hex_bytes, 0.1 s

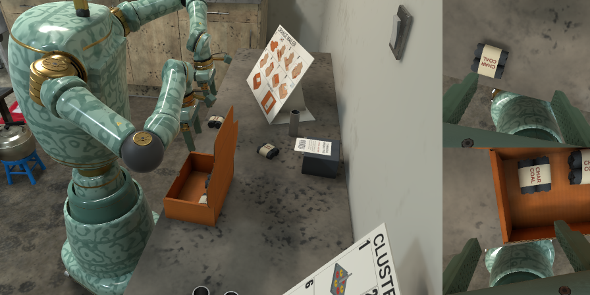R -92 608 905, 17 99 -3, -16 0 -99, 85. L -47 611 1171, 16 99 -2, -15 0 -99, 85. Base. Camera 758, -1 58 81, 100 2 0

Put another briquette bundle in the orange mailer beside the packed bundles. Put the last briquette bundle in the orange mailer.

80080080080080080039A8008008008008008003AB8388C681F
